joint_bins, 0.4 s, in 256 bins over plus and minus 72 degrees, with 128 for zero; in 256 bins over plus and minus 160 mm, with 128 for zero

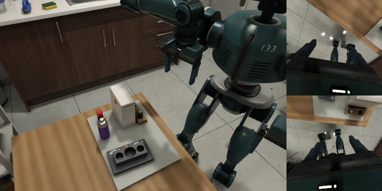R joints 121 41 -90 118 -60 96 -100, 336 -128 285, 1 0 -100, -1 -100 0, 91. L joints 116 52 -98 106 109 -98 54, 425 231 250, 0 0 -100, 0 -100 0, 110. Torso joints 347. Base. Camera 835 153 705, -54 -49 -68, -67 74 1

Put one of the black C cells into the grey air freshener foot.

120 145 116 145 96 117 142 116 128 128 128 128 128 128 128 255 128 128 128 128
